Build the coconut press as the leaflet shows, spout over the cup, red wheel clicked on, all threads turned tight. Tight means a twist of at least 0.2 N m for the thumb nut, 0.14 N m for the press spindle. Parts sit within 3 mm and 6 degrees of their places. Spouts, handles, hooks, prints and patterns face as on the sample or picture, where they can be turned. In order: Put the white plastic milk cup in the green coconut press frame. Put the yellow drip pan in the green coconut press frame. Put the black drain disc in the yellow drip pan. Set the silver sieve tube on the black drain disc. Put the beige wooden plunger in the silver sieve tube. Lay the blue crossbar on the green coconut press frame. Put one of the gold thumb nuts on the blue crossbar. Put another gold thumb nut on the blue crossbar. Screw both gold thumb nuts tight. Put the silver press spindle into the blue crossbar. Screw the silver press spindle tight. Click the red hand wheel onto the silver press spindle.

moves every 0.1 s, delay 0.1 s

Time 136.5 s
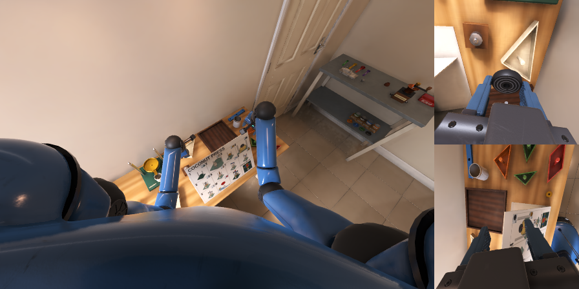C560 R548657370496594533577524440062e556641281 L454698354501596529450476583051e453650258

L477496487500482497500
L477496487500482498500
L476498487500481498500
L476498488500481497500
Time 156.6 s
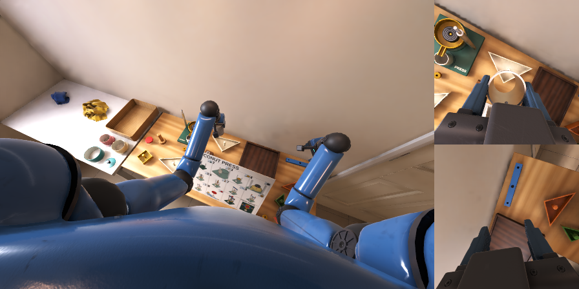C560 R621664337519594530517527405062e572647260 L505664380515592536599488489059e468642292

R500518499e500520500 L500517500e500519501
R500519499e500520500 L500518499e500520500
R500519500e500520500 L500519499e500520500
R500515500e501519502 L500516500e501519501
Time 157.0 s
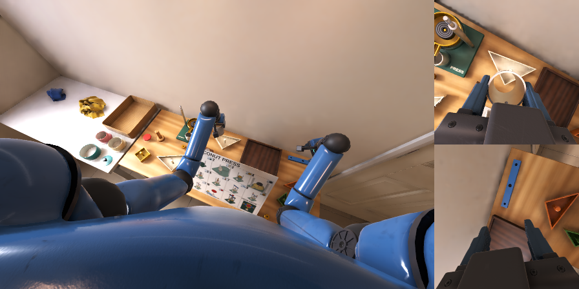C560 R621664337519594530517527405062e572647260 L505664381515592536599488489059e468642292

R500509500e502515503 L500509500e501515503
hold
hold
hold
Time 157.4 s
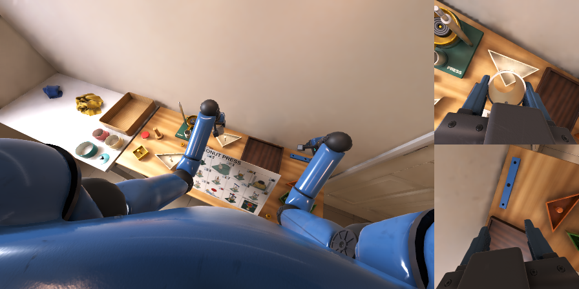C560 R621662337519594530517527405062e573647261 L505662380515592536599488489059e468641292

hold
hold
R506511502499502502500
R513522505498505504500
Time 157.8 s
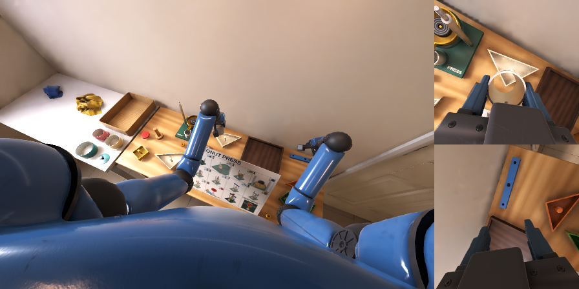C560 R621662337519594530517527405062e573647261 L505663381515592536599488489059e468641292

R520532507497509505500
R525539509497512505500
R526542510497514506500 L500499500
R526542511496515506493
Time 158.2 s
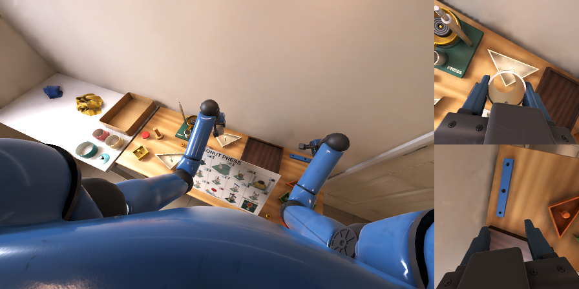C560 R629676340515596524503523403062e577645264 L505663380515592536599488489059e468641292

R523538512494515507500
R520534511492513508500
R517529511491510508500
R515526512491508507500
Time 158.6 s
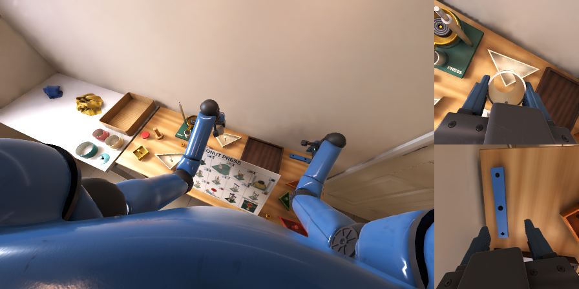C560 R640693345508599511480513403062e586639275 L505663381515592536599488489059e468641292

R511523509493506505500
R506521505496504503500
R502516502
hold
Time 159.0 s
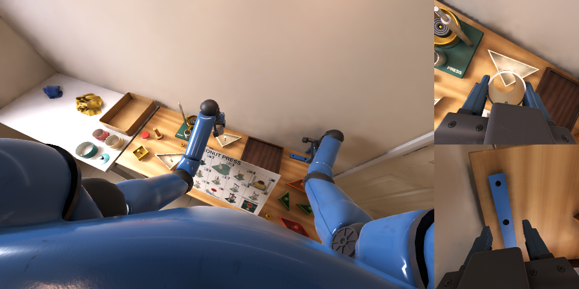C560 R644704349500600500470500405055e596628287 L505663380515592536599488489059e468641292

hold
hold
hold
R500508500
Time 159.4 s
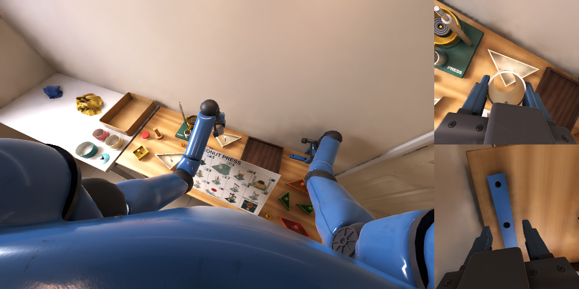C560 R645706349500600500469500405055e597627288 L505663381515592536599488489059e468641292

R500515499
R500515499
R500511500
R500506500
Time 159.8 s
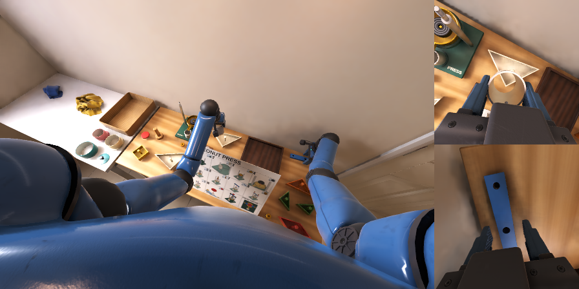C560 R645711349500600500469500405055e598626290 L505663380515592536599488489059e468641292

hold
hold
R500500500500501501465
hold
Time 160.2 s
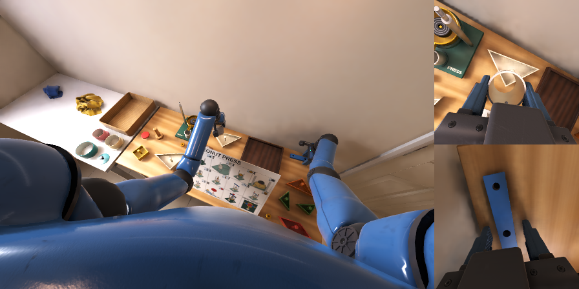C560 R645713349500600500469500405055e599625290 L505663381515592536599488489059e468641292

R500500500500500500500
hold
hold
hold
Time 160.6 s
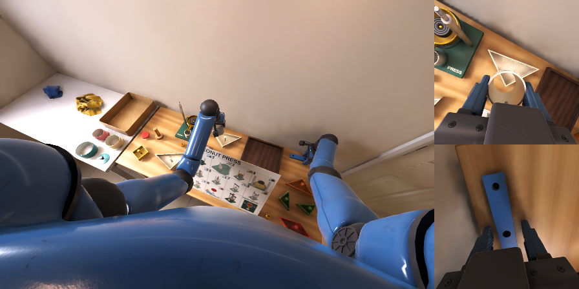C560 R645713349500600500469500405044e599624291 L505663380515592536599488489059e468641292

hold
hold
hold
R500499500500500500492
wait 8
R500498499
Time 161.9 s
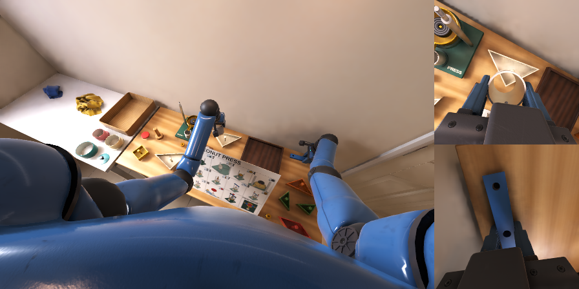C560 R645713349500600500469500405028e599624291 L505663380515592536599488489059e468641292

hold
hold
hold
R499488499502500498500
R498477497504500497500
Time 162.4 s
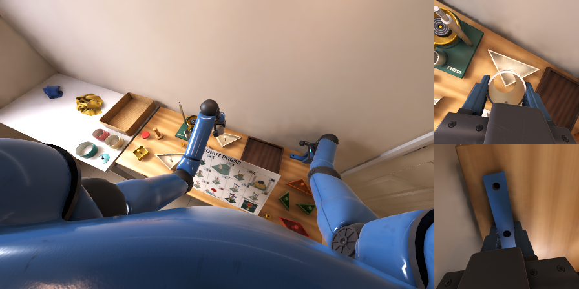C560 R645713349500600500469500405028e599624291 L505663380515592536599488489059e468641292

R496474493506500495500
R495474490509500493500
R494473489511500492500
R494467488512501491500
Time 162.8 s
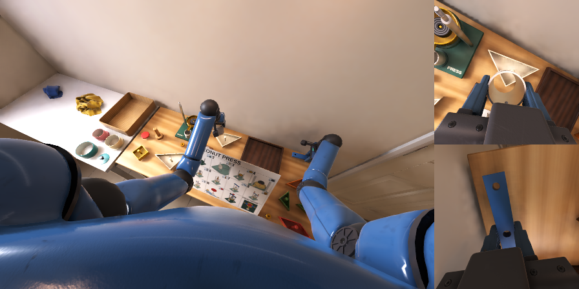C560 R643702347507599510469512405028e590636278 L505663380515592536599488489059e468641292

R494465488511501490500
R495470490509500492500
R497479494506500495500
R499490497
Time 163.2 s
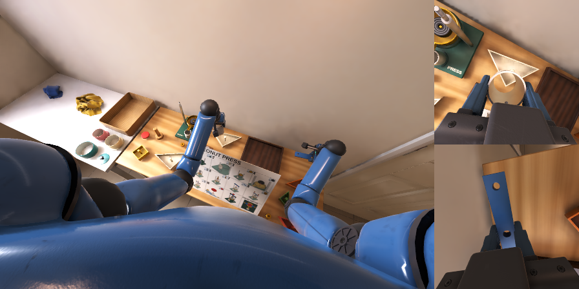C560 R641688342521594526472531409028e579645265 L505663381515592536599488489059e468641292

R500497500
hold
hold
hold
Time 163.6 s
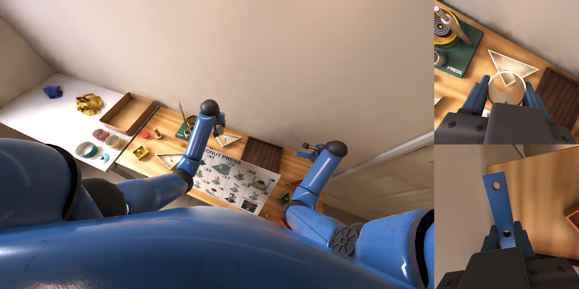C560 R640686341522594528472533410028e578645263 L505663380515592536599488489059e468641292

hold
R500496499e500497500 L500496499e500496500
R500489500e500490500 L500490500e500490500
R500482500e500483500 L500482500e500483500
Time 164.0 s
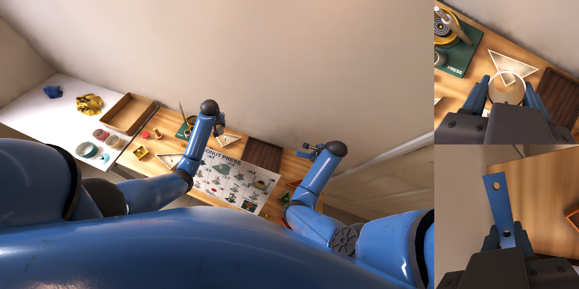C560 R641686341522594528472533410028e578645263 L505663380515592536599488489059e468641292

R500476499e500480500 L499476499e500479501
R499473499e500479500 L499473499e501478502
R499475499e500479500 L500475499e501479501
R500479500e500480500 L500480500e500480500
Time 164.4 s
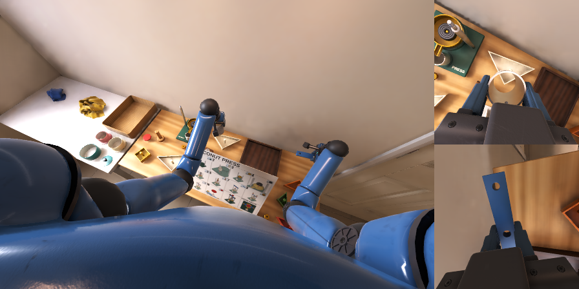C560 R640684341522594528472533410028e578645264 L505661380515592536599488489059e468641293

R500480500e500480500 L500481500e500481500
R500480500e500480500 L500480500e500480500
R500479500e500480500 L500479499e500480500
R500481499e500480499 L499482499e500481499
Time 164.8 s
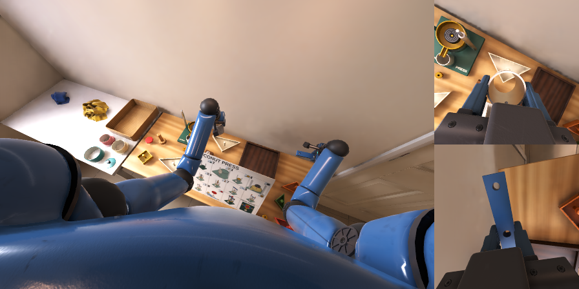C560 R640684341522594528472533410028e578645264 L505661381515592536599488489059e468641293

R499487499e499482498 L499487499e499482497
R499495499
hold
R500499500
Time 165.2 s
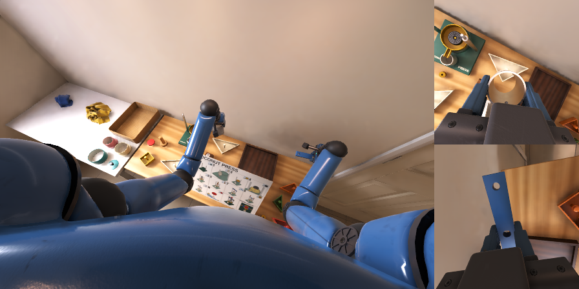C560 R641686341522594528472533410028e578645264 L505663381515592536599488489059e468641292

hold
hold
B500501500
B502507500
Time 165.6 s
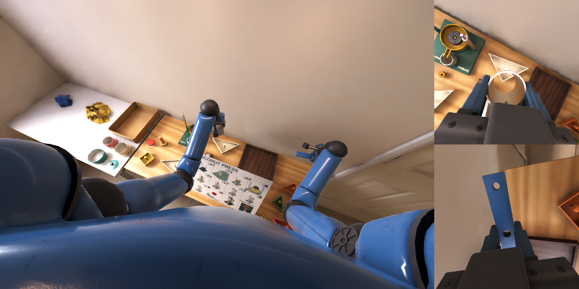C560 R640686341522594527472533410028e578645263 L505663380515592536599488489059e468641292

B504518499
B507530499
B509541499
B511549499
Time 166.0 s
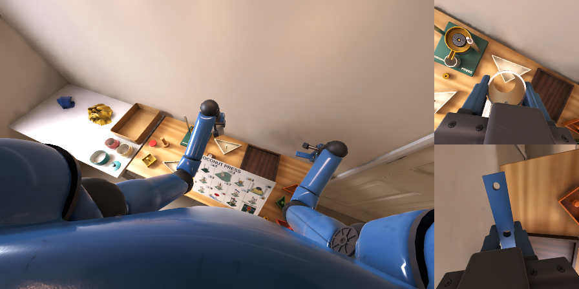C560 R639687342521594528472533410028e575645265 L504662381514592536599489489059e465641293

B513556498
B514560498
B514561498
B513559498
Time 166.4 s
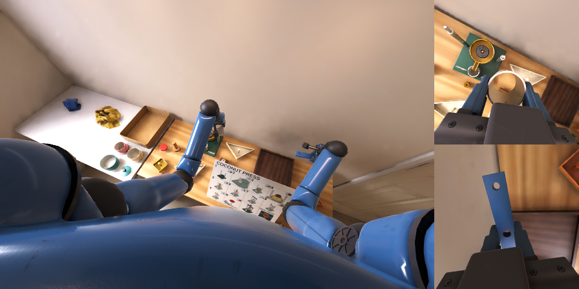C560 R641686341522594528472533410028e579645263 L505663380515592536599488489059e469641292

B512555498
B511550498
B510543499
B508534499
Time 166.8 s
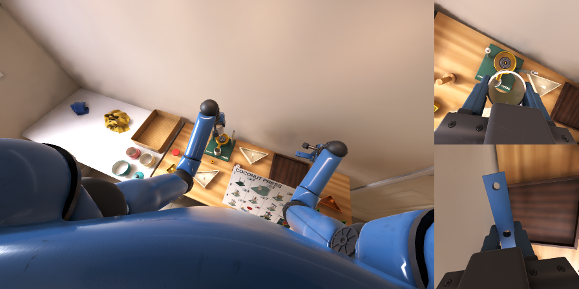C560 R641686341522594527472533410028e579645263 L505663380515592536599488489059e469641292

B505523499
B502511500
hold
hold
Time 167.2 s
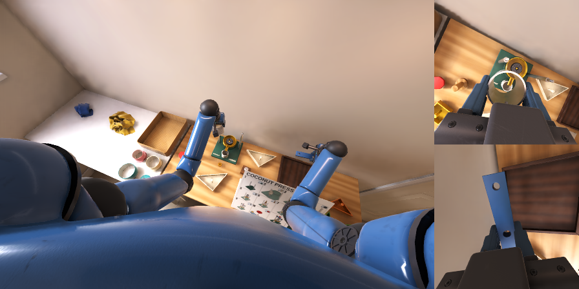C560 R641685341523593527472533410028e580645262 L506663380515592536599488489059e470641291

hold
hold
L497500501
hold
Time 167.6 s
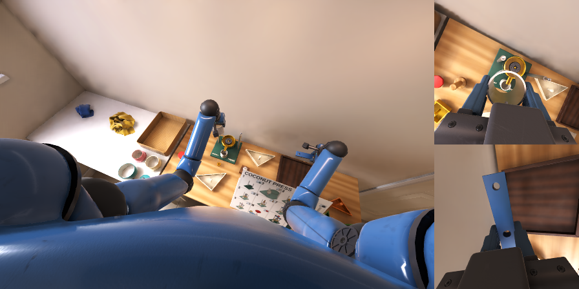C560 R640686341522594528472533410028e577645264 L504663381514592536599489489059e467641293

hold
hold
hold
L503500498
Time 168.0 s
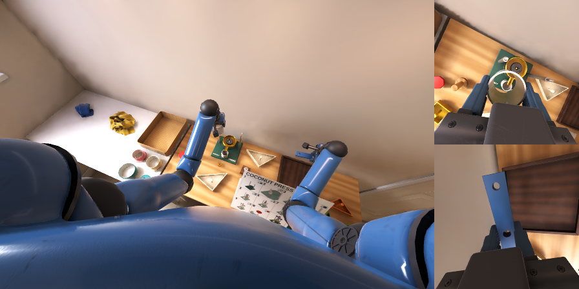C560 R641686341522594527472533410028e579645263 L505663380515592536599488489059e469641292

L509508498500502501500
L516517498500504501500
L524526500501506502500
L531534502501508503500
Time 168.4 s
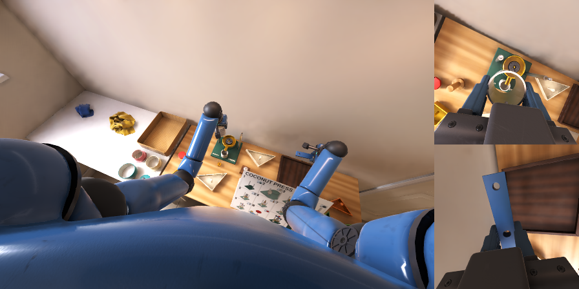C560 R640686341522594528472533410028e578645264 L509667380515592535598489486059e469641292

L532538507502510503500
L528539511502510503500
L520541515502509504500
L513542515503508505500
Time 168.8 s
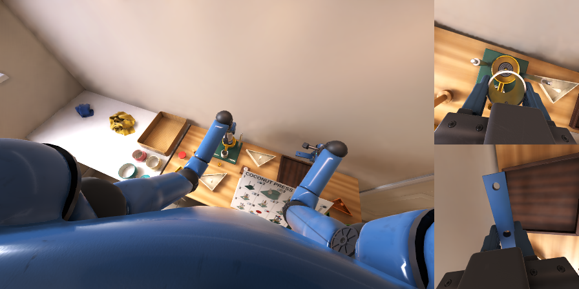C560 R640686341522594528472533410028e578645264 L522683383515593535596495473059e474639294

L506535510502506503500
L501525504501503501500
L499512501
L500502500
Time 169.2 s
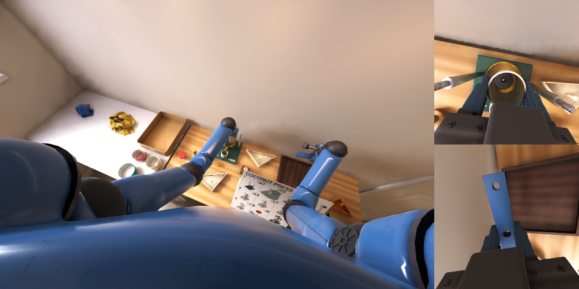C560 R640686341522594528472533410028e578645263 L526700387513592536593500464059e478636298

hold
hold
hold
hold
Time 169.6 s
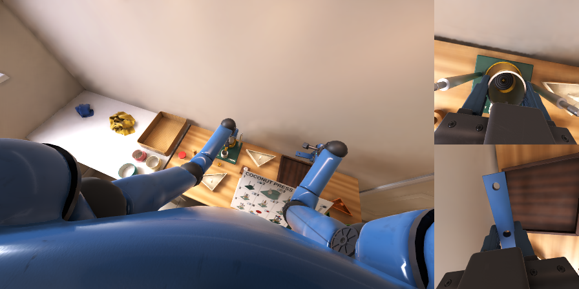C560 R640686341522594528472533410028e578645264 L526700388513592536593500464059e478636298

L499499500
L498499500
hold
hold
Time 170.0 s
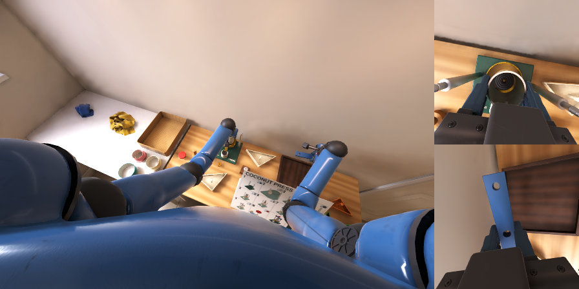C560 R640686341522594528472533410028e578645263 L526700388513592536593500464059e478636298

hold
L500501500501500500504
L499503500
L499505500
L499506500
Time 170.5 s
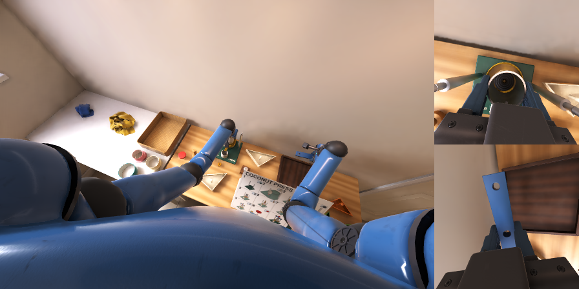C560 R640686341522594528472533410028e578645263 L525701388513592537593501464059e478636298

L499508500
L500509500
L500507499
L500503499
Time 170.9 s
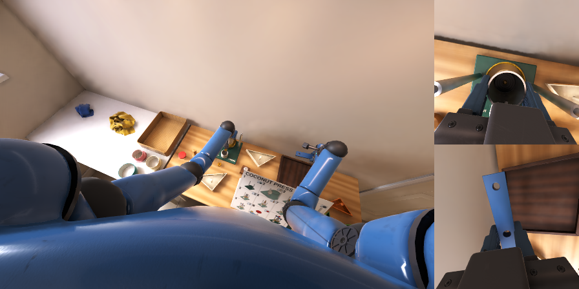C560 R640686341522594528472533410028e578645263 L525705388513592537593501464059e478636299

hold
hold
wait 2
L500500500500501500513
hold
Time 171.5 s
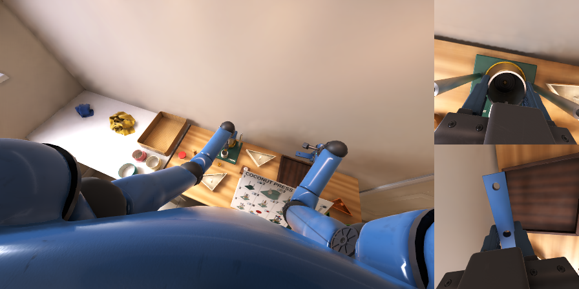C560 R640686341522594528472533410028e578645263 L525706388513592537593501464059e478636299

hold
hold
hold
hold
